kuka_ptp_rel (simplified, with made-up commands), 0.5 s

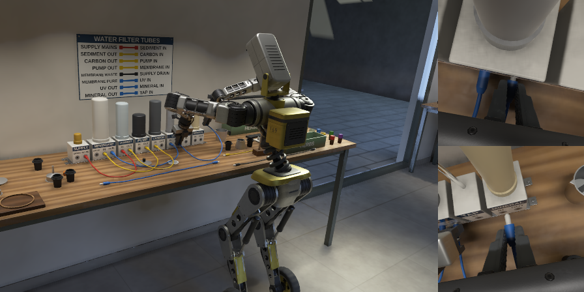R joints 107 2 -109 86 -103 69 -92, 516 57 153, 51 1 -86, 1 -100 0, 13. L joints 96 39 -117 91 -108 53 -118, 561 209 40, 40 1 -92, 1 -100 0, 13. Torso joints 374. Base. Camera -1262 1279 727, 76 -57 -31, -58 -81 7

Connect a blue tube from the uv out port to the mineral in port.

R: PTP_REL {A1 -0.14, A2 -0.08, A3 -0.02, A4 -0.36, A5 0.09, A6 -0.07, A7 -0.28}
R: GRIP(0.0)
L: PTP_REL {A1 -0.58, A2 -1.15, A3 0.25, A4 -2.91, A5 0.14, A6 -1.11, A7 -1.21}
L: GRIP(0.3)
